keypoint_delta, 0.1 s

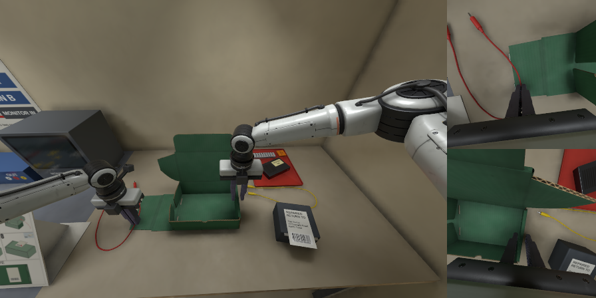R 53 482 324, 0 100 0, 100 0 2, 22. L -332 559 271, 0 100 0, 100 0 2, 3. Base. Camera 575, 0 62 78, 100 0 0

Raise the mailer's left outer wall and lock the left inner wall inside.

R500482500500500500500500500 L486495496495500500504500500
